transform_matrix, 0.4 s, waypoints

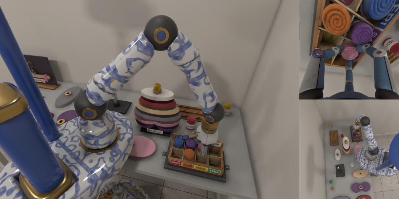R 364 -330 84, 19 7 -98, 92 34 20, 40, tips 0 -26 146, 26 15 146, -24 14 146. Base. Camera -186 -475 740, 62 51 -60, 63 -78 -2
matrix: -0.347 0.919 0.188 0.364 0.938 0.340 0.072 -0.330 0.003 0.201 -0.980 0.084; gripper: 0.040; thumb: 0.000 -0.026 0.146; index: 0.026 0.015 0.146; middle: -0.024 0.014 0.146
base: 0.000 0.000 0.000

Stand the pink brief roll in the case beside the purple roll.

matrix: -0.347 0.919 0.188 0.364 0.938 0.339 0.072 -0.329 0.002 0.202 -0.979 0.085; thumb: 0.000 -0.028 0.147; index: 0.027 0.015 0.146; middle: -0.025 0.014 0.146
